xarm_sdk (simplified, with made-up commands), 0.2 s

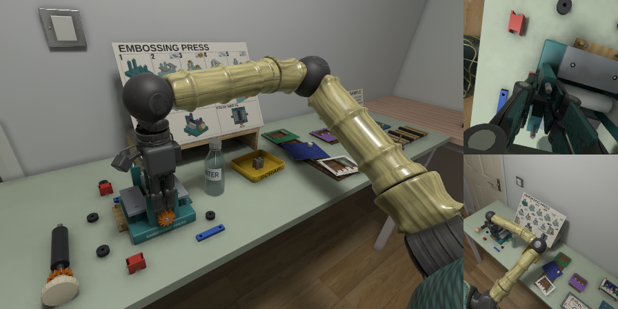R 663 -152 99, 0 0 -100, 78 -63 0, 20. Base. Camera 395 201 458, 25 -83 -49, -95 -31 5
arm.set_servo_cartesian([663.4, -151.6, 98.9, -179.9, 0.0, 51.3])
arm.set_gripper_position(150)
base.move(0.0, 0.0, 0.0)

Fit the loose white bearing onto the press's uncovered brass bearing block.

arm.set_servo_cartesian([663.6, -152.0, 93.7, -180.0, 0.2, 51.2])
arm.set_gripper_position(91)
base.move(-0.1, -0.1, 0.0)
